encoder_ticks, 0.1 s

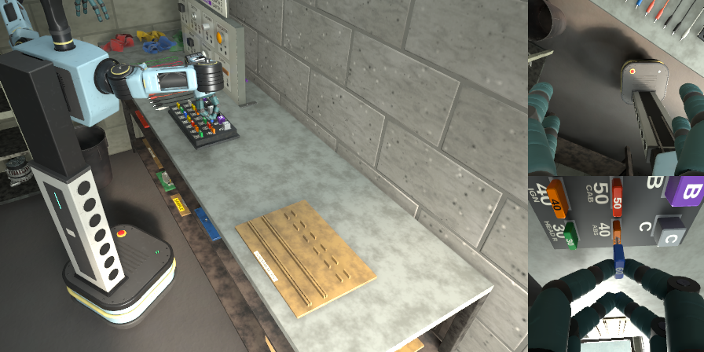R joints 101 63 -112 117 83 -103 84, 376 -341 968, -19 -42 -89, 87 -50 5, 1, tips 19 -6 130, 19 12 131, -19 3 130, -19 -6 130. L joints 154 53 -122 98 -52 107 -50, 402 270 1261, 0 0 -100, 0 -100 0, 112, tips 19 66 131, 19 -66 131, -19 -66 131, -19 66 131. Torso joints 731. Base. Camera -776 -1250 1828, 68 39 -63, 50 -86 1
3194,2765,769,3383,2988,871,3006,1,19,-6,130,19,12,131,-19,3,130,-19,-6,130,3795,2646,660,3163,1455,3262,1484,112,19,66,131,19,-66,131,-19,-66,131,-19,66,131,731,0,0,2048

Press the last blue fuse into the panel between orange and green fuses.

3161,2607,807,3280,3036,880,3060,0,19,23,110,19,-32,93,-19,-37,92,-19,34,93,3795,2646,660,3163,1456,3262,1484,112,19,66,131,19,-66,131,-19,-66,131,-19,66,131,731,0,0,2048
